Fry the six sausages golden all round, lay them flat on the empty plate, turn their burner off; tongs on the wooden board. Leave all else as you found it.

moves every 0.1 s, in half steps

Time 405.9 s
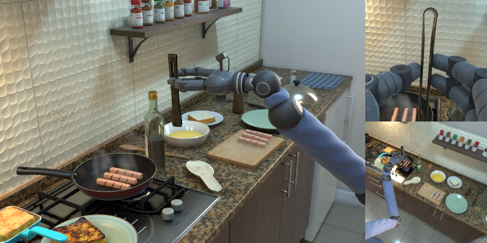C521 R492588557409505541541500591010t500483674i515514677m485516677e643674544

hold
hold
hold
hold
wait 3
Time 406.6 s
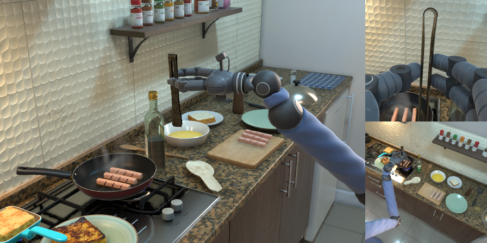C521 R492588557409505541541500591010t500483674i515514677m485516677e643674544

hold
hold
hold
hold
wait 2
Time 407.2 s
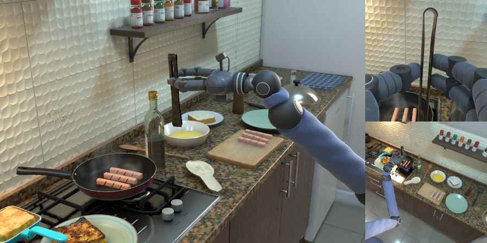C521 R492588557409505541541500591010t500483674i515514677m485516677e643674544

hold
hold
hold
hold
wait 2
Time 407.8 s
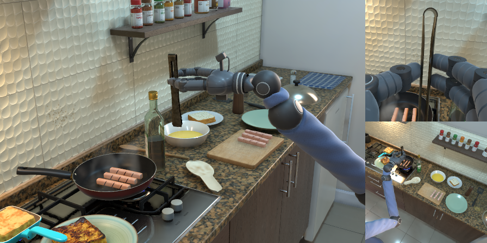C521 R492588557409505541541500591010t500483674i515514677m485516677e643674544

hold
hold
hold
hold
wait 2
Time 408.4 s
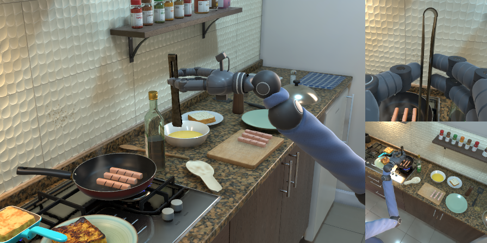C521 R492588557409505541541500591010t500483674i515514677m485516677e643674544

hold
hold
hold
hold
hold
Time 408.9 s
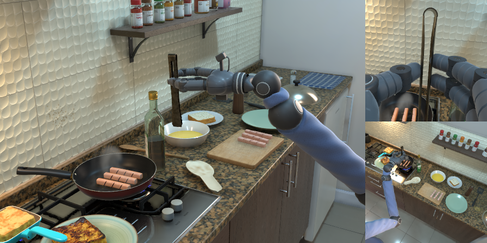C521 R492588557409505541541500591010t500483674i515514677m485516677e643674544

hold
hold
hold
hold
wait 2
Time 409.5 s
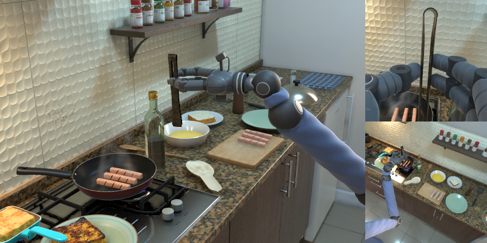C521 R492588557409505541541500591010t500483674i515514677m485516677e643674544

hold
hold
hold
hold
